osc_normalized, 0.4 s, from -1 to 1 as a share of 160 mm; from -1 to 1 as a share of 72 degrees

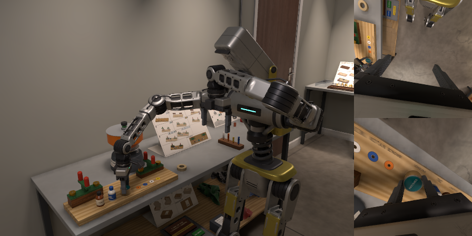R 515 -377 58, 1 -1 -100, 71 71 0, 46. L 276 -37 391, 0 0 -100, 0 100 0, 110. Base. Camera 1075 663 773, -62 -72 -31, -75 66 -3

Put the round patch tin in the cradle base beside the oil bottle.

[-0.001, -0.002, -0.074, 0.000, 0.000, 0.000, 0.34, 0.000, 0.000, 0.000, 0.000, 0.000, 0.000, -1.00, 0.000, 0.000, 0.000]
